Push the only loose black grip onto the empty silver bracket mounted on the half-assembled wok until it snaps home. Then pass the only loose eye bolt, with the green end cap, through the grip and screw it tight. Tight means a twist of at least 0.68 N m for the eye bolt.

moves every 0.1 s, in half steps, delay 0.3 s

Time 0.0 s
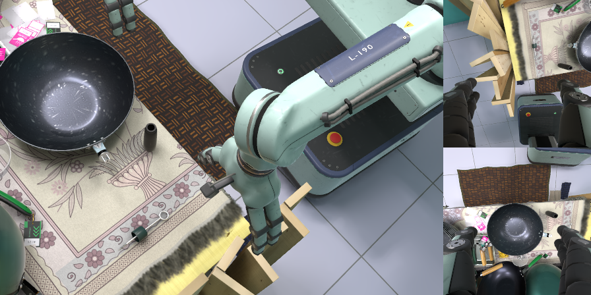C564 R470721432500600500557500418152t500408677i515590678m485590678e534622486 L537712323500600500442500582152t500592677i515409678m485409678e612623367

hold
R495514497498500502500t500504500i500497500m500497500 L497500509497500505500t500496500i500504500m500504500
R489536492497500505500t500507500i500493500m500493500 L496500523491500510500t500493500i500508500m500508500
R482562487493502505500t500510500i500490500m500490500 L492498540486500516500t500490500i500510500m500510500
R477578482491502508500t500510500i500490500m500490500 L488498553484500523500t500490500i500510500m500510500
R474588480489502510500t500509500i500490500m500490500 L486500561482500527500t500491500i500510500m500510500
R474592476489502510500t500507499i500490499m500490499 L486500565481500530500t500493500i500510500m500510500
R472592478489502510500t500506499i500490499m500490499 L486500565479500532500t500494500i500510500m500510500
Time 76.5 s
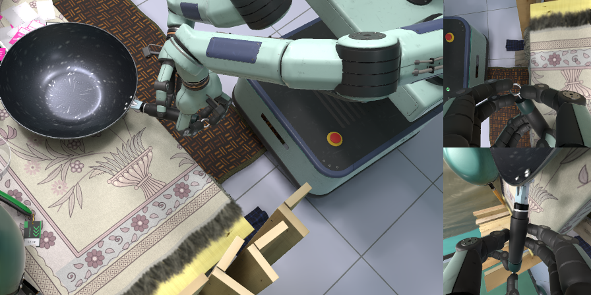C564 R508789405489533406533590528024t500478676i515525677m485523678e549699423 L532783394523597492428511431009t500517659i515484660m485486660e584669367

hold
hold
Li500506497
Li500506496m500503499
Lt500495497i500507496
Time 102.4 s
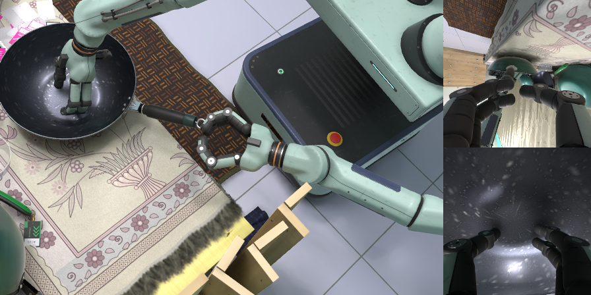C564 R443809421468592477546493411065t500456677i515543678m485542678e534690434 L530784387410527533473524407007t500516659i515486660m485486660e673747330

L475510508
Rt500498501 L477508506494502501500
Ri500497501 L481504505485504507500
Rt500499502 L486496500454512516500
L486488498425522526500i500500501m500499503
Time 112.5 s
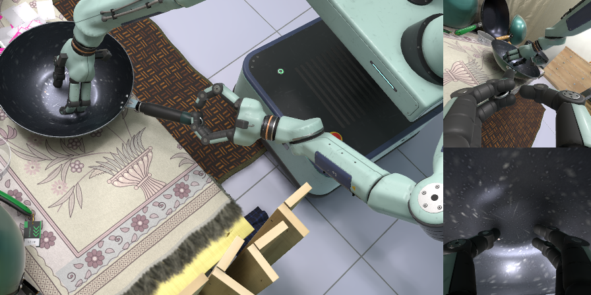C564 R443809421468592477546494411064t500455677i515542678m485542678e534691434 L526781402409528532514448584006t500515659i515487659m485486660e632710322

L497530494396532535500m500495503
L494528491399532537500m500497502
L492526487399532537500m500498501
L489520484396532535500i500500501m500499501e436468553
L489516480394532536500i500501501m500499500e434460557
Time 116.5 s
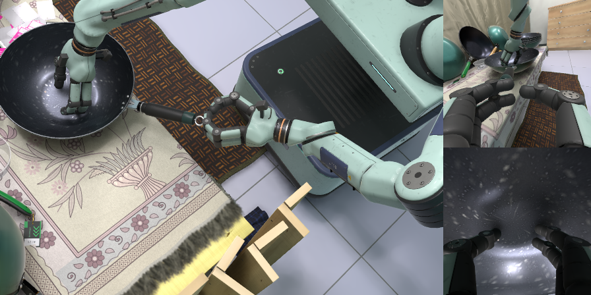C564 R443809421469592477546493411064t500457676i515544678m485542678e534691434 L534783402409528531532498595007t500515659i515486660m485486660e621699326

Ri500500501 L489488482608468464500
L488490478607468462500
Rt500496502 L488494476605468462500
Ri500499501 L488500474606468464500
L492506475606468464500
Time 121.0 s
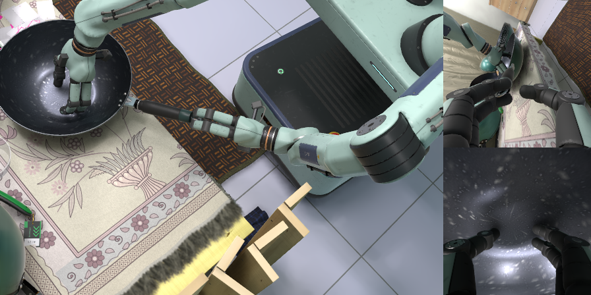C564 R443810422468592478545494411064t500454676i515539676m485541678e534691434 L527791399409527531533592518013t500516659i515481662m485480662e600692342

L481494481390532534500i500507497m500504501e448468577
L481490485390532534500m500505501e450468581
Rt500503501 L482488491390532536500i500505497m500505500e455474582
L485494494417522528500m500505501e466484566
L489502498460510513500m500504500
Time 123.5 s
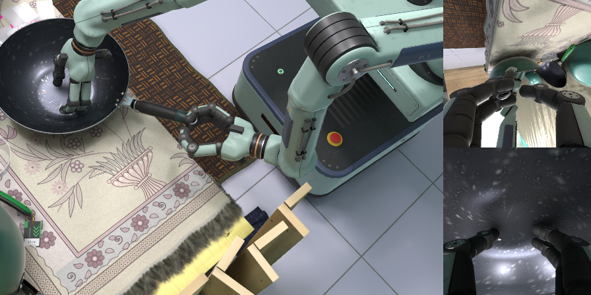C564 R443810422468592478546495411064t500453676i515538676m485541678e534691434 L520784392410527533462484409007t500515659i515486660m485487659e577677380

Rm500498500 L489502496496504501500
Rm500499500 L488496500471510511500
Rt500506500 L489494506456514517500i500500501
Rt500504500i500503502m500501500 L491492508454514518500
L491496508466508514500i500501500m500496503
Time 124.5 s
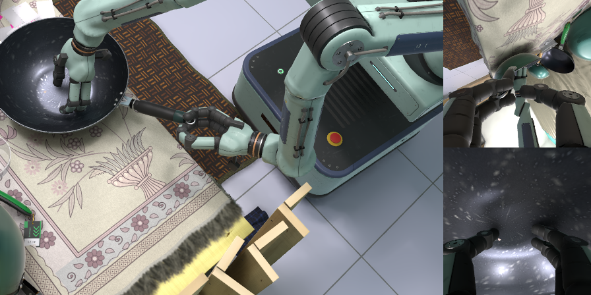C564 R443810422468592477546494411064t500453676i515537676m485540678e534691434 L518781392410528535456456422008t500516659i515484661m485486661e575675386

Rt500510499i500500501m500496499 Li500502499
L494502503487504506500
Rt500507500m500498500 L490498504472510513500
Rt500504501i500502502m500501501 L488498504471510511500i500502500
Rt500502501i500503502m500502501 L490500504483506507500
Rm500502500 Li500503500
Rt500501501i500504502m500502500 Li500503499
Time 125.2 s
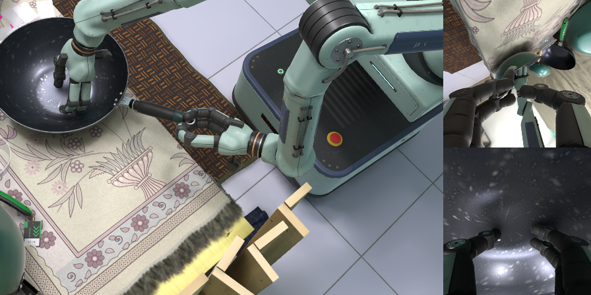C564 R443810422468592477545494411058t500457675i515537676m485538677e534691434 L518781392411528535455447428007t500516659i515485660m485486660e574676388

hold
Rm500502500 L494504501
Li500504499
L494502503489504506500m500494503e495506517
Rt500501501 L490500504475508510500
Ri500505502 L490500504475508510500
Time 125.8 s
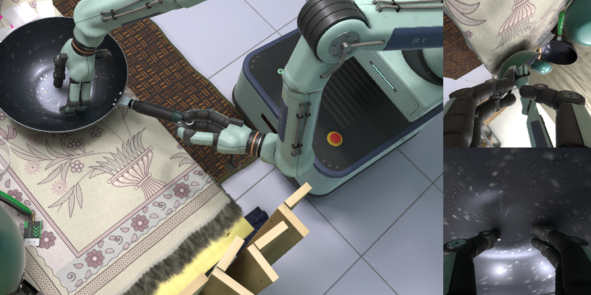C564 R443810422468592477546494411061t500456676i515537676m485541678e534691434 L517781392411528536455442432007t500516659i515485660m485487660e574676390

L492502503485506507500
Rt500501500 L492502503m500493503
hold
hold
L495500505483504509500i500505499
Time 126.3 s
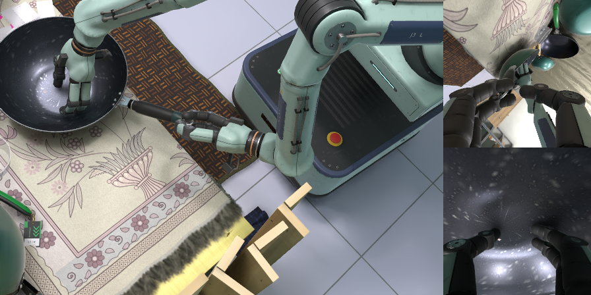C564 R443810422468592478545494411061t500456676i515537676m485541678e534691434 L517780393411529537454433442007t500516659i515485660m485487660e573676394

L495498507472508515500
L495500507476508512500m500492503
L493502505
hold
Li500506498
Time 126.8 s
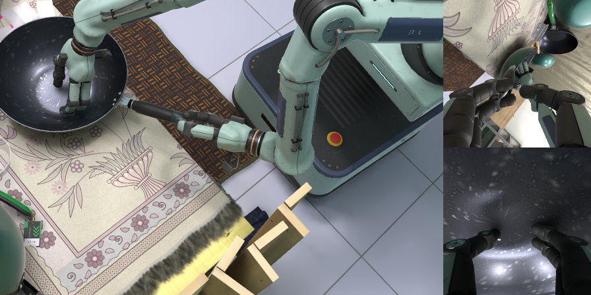C564 R443810422468592477545494411062t500455676i515537676m485541678e534691434 L517779393411528536456425451007t500516659i515485661m485487660e572676396

Lm500491504
hold
L494502501496502503500
L491504497510498498500m500490504
L489506494523494492500
L491508493529492489500i500506498
L491510495531492489500
L493510495531490489500
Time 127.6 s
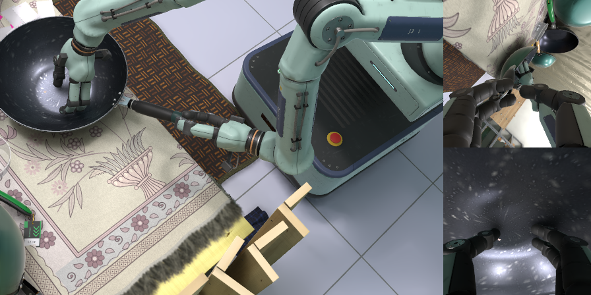C564 R443810422468592477545494411062t500455676i515537676m485541678e534691434 L517780393411528536455427448007t500516659i515485660m485487660e572676396

L495510495532490487500
L495510497532490487500i500501499m500494505
R512534500i500503502 L497510496530490487500i500499500m500495505
R510526500499500496500t500503501 L513502492519494491500i500497501m500496505
R506514501t500504501 L530492487508498497500i500496501m500497504
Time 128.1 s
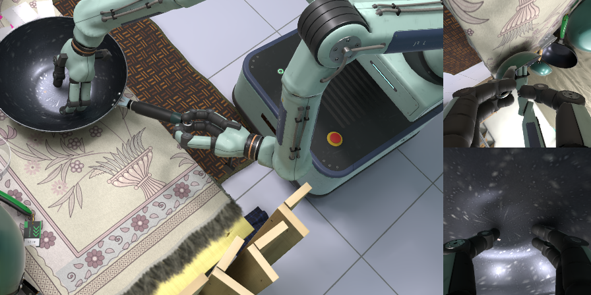C564 R443810422468592477546494411063t500454676i515538676m485541678e534691434 L516781391411528537454451426007t500516659i515490659m485483660e574676387

R502502502498500498500m500499500 L546480486m500502500e509480482
R500490502498500500500 L553464489i500498501m500505497
R500472500t500501500m500500499 L553440503500500500500m500506496
R498450498t500499500i500501500m500501500 L553420514
R502428500t500498500i500501500m500502500 L552412520
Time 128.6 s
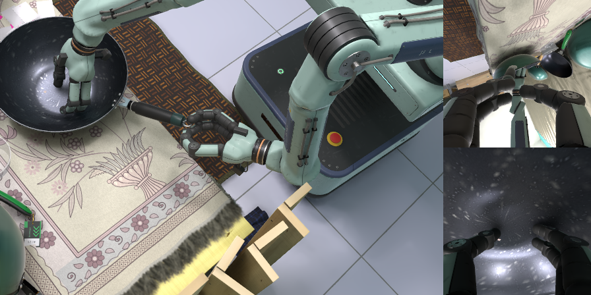C564 R443809422469592477546494411062t500456677i515540678m485541678e534690434 L522780388411528537455466418010t500516659i515487659m485480664e577674381

R506412501e520434489 L550412520t500502500i500498500m500499499
R510400498500498498500e525428490 L548414521t500505500i500494500m500495500
R512402500500496502500 L546420521t500508500i500491500m500492500
R525416502502486510500 L537436516t500510500i500489500m500489500e526442512
R537434502501478516500 L526456510t500511500i500488500m500489500
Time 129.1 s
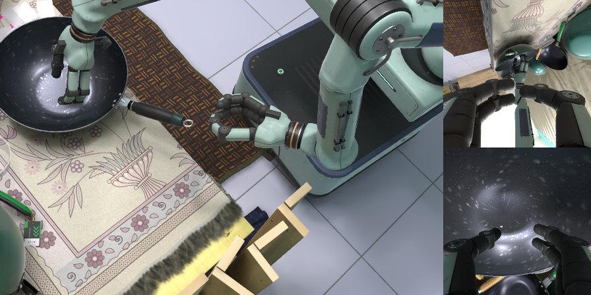C564 R443794422468592476546493411063t500456677i515542678m485542678e537678433 L536760391411528536455466417008t500516659i515486660m485485660e583654380

R541462503501476520500e545458478 L513478506t500512500i500488500m500488500
R541482503502474522500e546482472 Lt500512504i500488504m500488504
R543492503502474524500e542492473 Lt500512509i500490508m500489508
R543492505502472524500e540496473 Lt500510512i500493511m500493511
R545492503502472526500 Lt500511514i500489514m500489514
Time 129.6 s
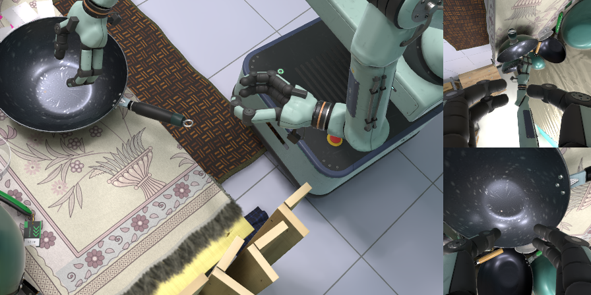C564 R450774422462588472558499419064t500456677i515542678m485542678e547660429 L545744395411528537455466417037t500530659i515471660m485471660e589639383

R545492503502470526500 Lt500511510i500489510m500489510
R545492505500470526500 Lt500511505i500488506m500488506
R543490505500472526500 Lt500510501i500489502m500489502
R543490505500472526500 Lt500510499i500489500m500490500
R545490503500470526500e521522482
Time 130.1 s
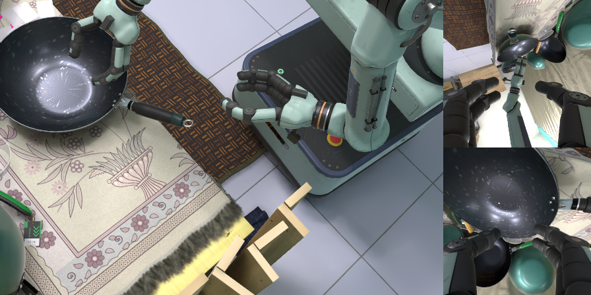C564 R462771423451579462575516436064t500456677i515542678m485542678e558659422 L545745395411528537455466417074t500549676i515453676m485453677e589639383

R545492503502470526500
R545492503502470524500 Lt500501500m500498500
R543490503500472524500
R543492505500472524500
R543492505500470526500
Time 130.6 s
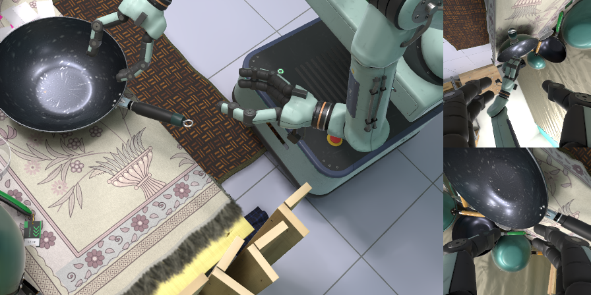C564 R474768424446567449583536458064t500456677i515542678m485542678e565664417 L545745395411528537455466417099t500562676i515440678m485441678e589640383

R543490505500470526500
R543492503500470524500
R543490503500470524500e466514516
R541498501500470524500e466520514
R536506500500470524500
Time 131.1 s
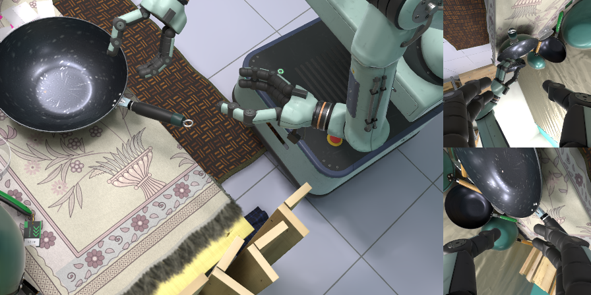C564 R486765424447555435580556481064t500456677i515542678m485542678e563667417 L545745395411528537455466418100t500562677i515440678m485440678e589640383

R532522499500470524500
R528536497498470527500
R523546494498470527500
R521550492500470524500
R521552491502472524500
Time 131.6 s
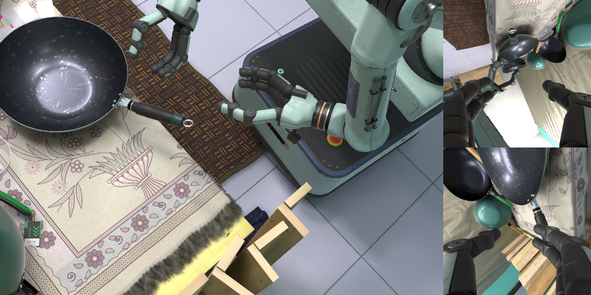C564 R497765424454544423567574502064t500456677i515542678m485542678e554672421 L545745395411528537455466417100t500562677i515440678m485440678e589640383

R521552492502472524500
R517542495501476520500
R512530496500482514500
R508518497499490508500
hold
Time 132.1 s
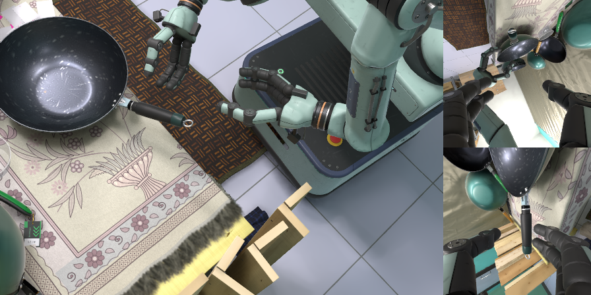C564 R503778422467535412545587518064t500456677i515542678m485542678e543688426 L545745395411528537455466417100t500562677i515440678m485440678e589639383

hold
hold
hold
hold
hold
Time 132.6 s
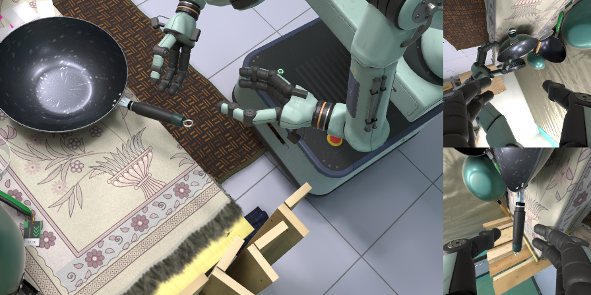C564 R505783421472533410537591521064t500456677i515542678m485542678e540693428 L545745395411528537455466417100t500562677i515440678m485440678e589640383

L502496500
hold
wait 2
R494508479t500503500i500498500m500498500
R489518457t500504500i500497500e540522469
R485524444500502500500t500513497i500490498m500490498
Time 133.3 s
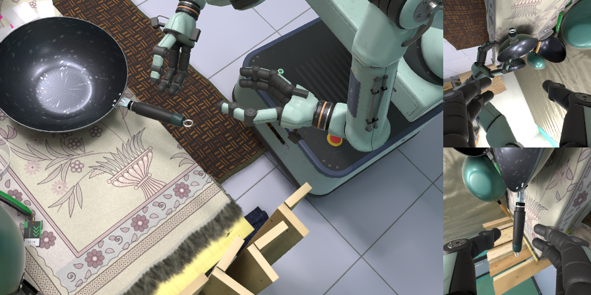C564 R505783421472533410537590521064t500456677i515542678m485542678e541693428 L545744395411528537455466417100t500562677i515439678m485440678e589639383

R485526444t500502500i500498500m500498500
R486522450t500502500i500496500m500496500
R488516462t500502501i500496501m500497501
R494508477
Rt500504500i500495500m500496500
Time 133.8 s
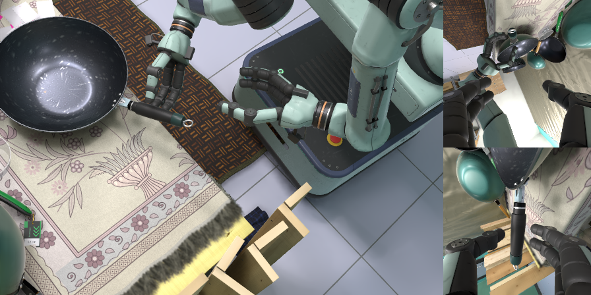C564 R502788409472532410537590521051t500464676i515536678m485537677e549698422 L545744395411528537455466417100t500562677i515439678m485440678e589639383

Rt500504500i500495500m500496500
Rt500504500i500495500m500496500
Rt500504500i500495500m500496500
Rt500504500i500495500m500496500
Rt500504500i500495500m500496500
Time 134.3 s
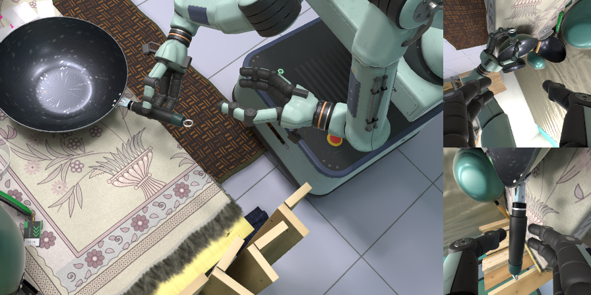C564 R500789405472533410537590521040t500468676i515530678m485532678e553700420 L545744395411528537455466418100t500562677i515439678m485440678e589639383

Rt500504500i500495500m500496500
Rt500504501i500500499m500496501
Rt500499500i500501499m500496500
Rm500495500
Rt500507498i500495499m500496499
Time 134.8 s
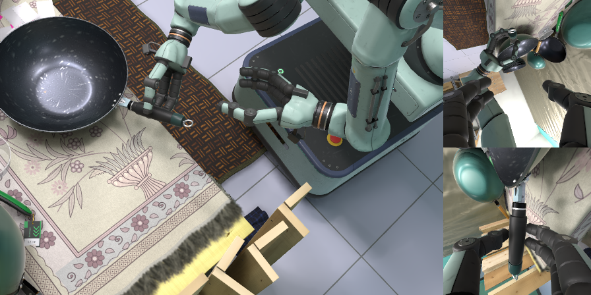C564 R500789405472533410537590521029t500474676i515525679m485526678e554700420 L545744395411528537455466418100t500562677i515439678m485440678e589639383

Rt500519494i500486496m500487496
R498498500t500528489i500479493m500480492e483484509
Rt500529487i500477492m500477491e461468523
Rm500476491e454460528
Re453462532
Re453464534
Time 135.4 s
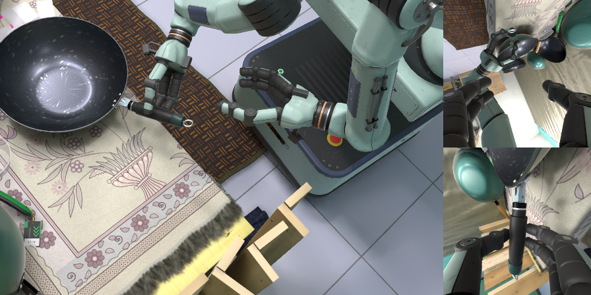C564 R500789405472533410537590521025t500477676i515524677m485524678e552699420 L545744395411528537455466417100t500562677i515439678m485440678e589639383

Rm500477491e457468535
Re457468537
Re456468542
Re458474543
Re459476545
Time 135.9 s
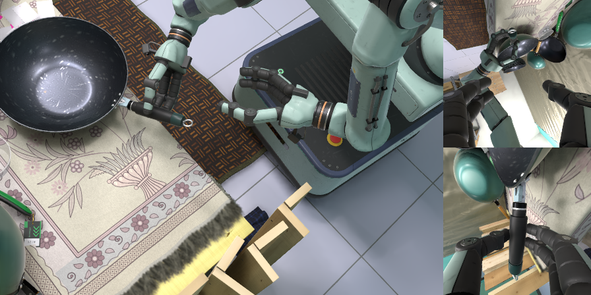C564 R500789405471532410537591521024t500477676i515524677m485523678e540689429 L545744395411528537455466417100t500562677i515439678m485440678e589639383

Re459478549
Re460478551
Re460482555
Re462484555
Re465488556
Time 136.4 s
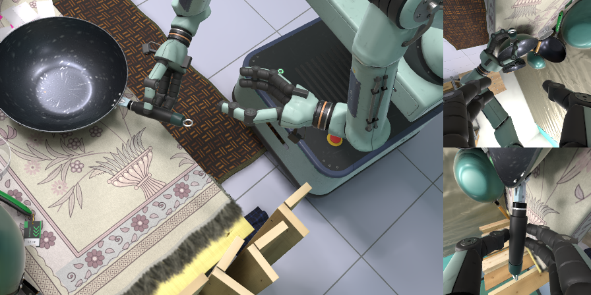C564 R500789405471532410537591521024t500477676i515524678m485523678e529683441 L545744395411527537455466418100t500562677i515439678m485440678e589639383

R500498500
R500494500
R498494486500506500500
R497496468500514500500
R494498452500518500500
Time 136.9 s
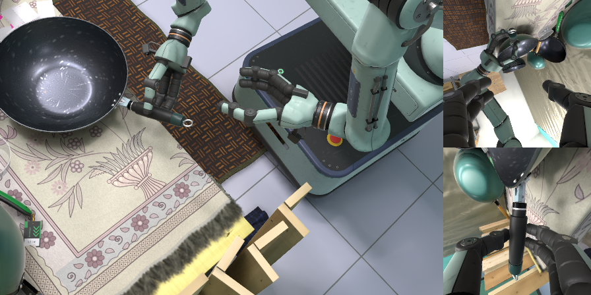C564 R500789405471533410537591521024t500477676i515524678m485523678e520679454 L545744395411528537455466418100t500562677i515439678m485440678e589639383

R493496442500520500500e528494459
R490498439500524500500
R490498437498524500500
R486498441498524500500
R484498442500524500500 L500500500
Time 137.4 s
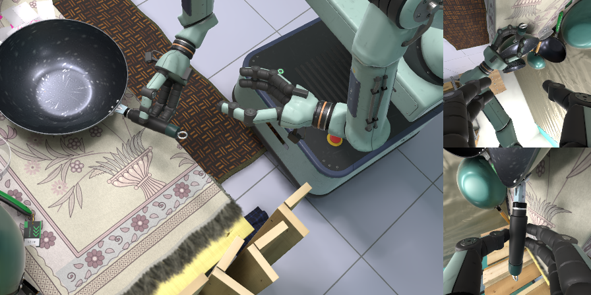C564 R498789397461533414540590517024t500477676i515524678m485523678e524677448 L545744395411528537455466418100t500562677i515439678m485440678e589639383

R484496442500526500500
R484498442500526500500
R481498444500524500500
R479498447498524500500
R482496454498522500500
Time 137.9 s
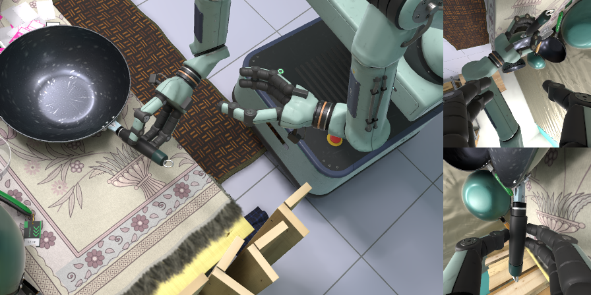C564 R493789381443533425542590507024t500477676i515524678m485523678e532677438 L545744395411528537455466417100t500562677i515439678m485440678e589639383

R488498462500518500500e512510488
R492500477500512500500e498512500
R497504492i500477491
hold
hold
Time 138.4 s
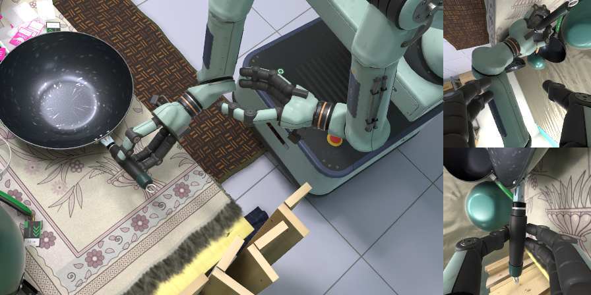C564 R488789369430533437543590500024t500477676i515524678m485523678e539679431 L545744395411528537455466417100t500562677i515439678m485440678e589639383

hold
hold
R502500500e486506512
Re475510522
Re474510525
Rt500522491i500483493m500483494e477508522
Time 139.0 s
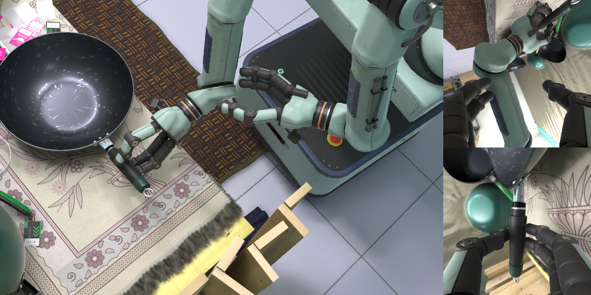C564 R487789368429533438543590499024t500477676i515523678m485523678e538680431 L545744395411528537455466417100t500562677i515439678m485440678e589639383

R500498500t500508497i500494498m500494498
R498498500t500499500i500501500m500500501e507500493
Rm500501500
Rt500499500
Ri500501500
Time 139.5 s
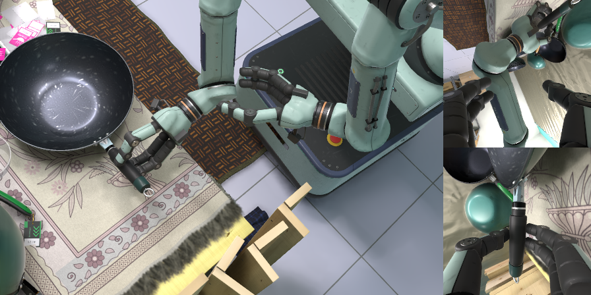C564 R487789368428533439543590499026t500476676i515524678m485524678e533681436 L545744395411528537455466417100t500562677i515439678m485440678e589639383

Rt500498500i500502500m500502500
Rt500493500i500507500m500506500
R503498504t500489500i500509500m500511500
R517492515t500488500i500511500m500512500e490492512
R523490518t500488500i500511500m500511500e483494519
R514494512t500489500i500511500m500511500e491498510
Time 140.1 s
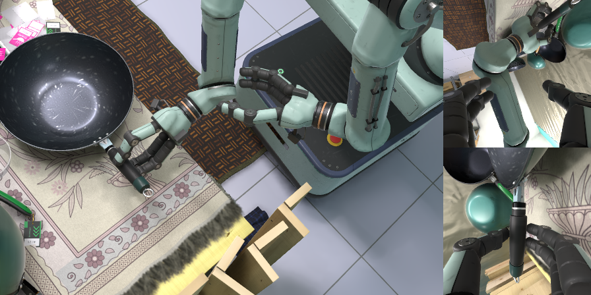C564 R487789368428533439543590498033t500472676i515528678m485528678e534681435 L545744395411528537455466417100t500562677i515439678m485440678e589639383

Rt500489500i500511500m500511500e498498502
Rt500489500i500512500m500511500
Rt500488500i500512500m500511500
Rt500488500i500512500m500512500
Rt500488500i500512500m500512500
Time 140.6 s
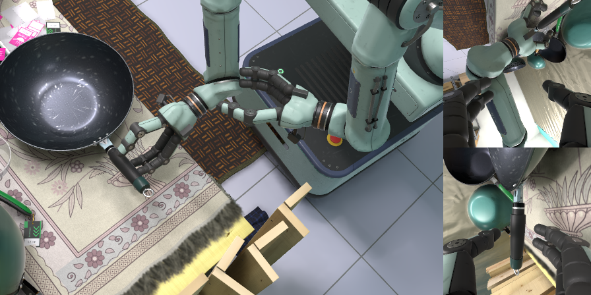C564 R490788371428533439543590498068t500454677i515544678m485545678e532680437 L545744395411528537455466417100t500562677i515439678m485440678e589639383

Rt500490500i500511500m500511500
Ri500507500
hold
hold
R508496511500494500500t500508500i500498500m500497500
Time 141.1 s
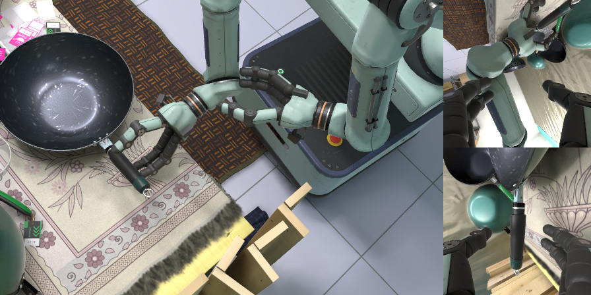C564 R490788371428533439543590498104t500436677i515562679m485562678e532680437 L545744395411528537455466417100t500562677i515439678m485440678e589639383

R516490524500486500500i500494500m500493500
R518484534500480500500t500505500i500491500m500490500
R520482537500476500500i500496500m500496500
R522474545498474500500i500496500m500496500
R521468551498472500500i500497500
